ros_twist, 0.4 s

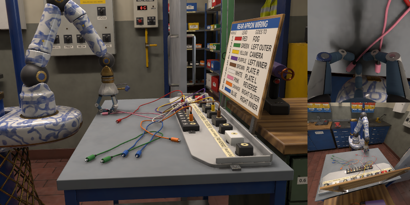R 351 115 849, 0 0 -100, -41 -91 0, 23, tips 0 -20 132, 17 10 132, -17 9 132. Base. Camera 520 -1242 1203, 3 97 -22, 100 -4 -3

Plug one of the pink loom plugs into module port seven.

twist: {linear: {x: -0.001, y: 0.002, z: 0.002}, angular: {x: 0.00, y: 0.00, z: 0.00}}
gripper: {position: 0.015}
thumb: {thumb_x: 0.000, thumb_y: 0.013, thumb_z: 0.000}
index: {index_x: -0.008, index_y: -0.006, index_z: -0.001}
middle: {middle_x: 0.008, middle_y: -0.007, middle_z: -0.001}
cmd_vel: {linear: {x: 0.000, y: 0.000}, angular: {z: 0.000}}
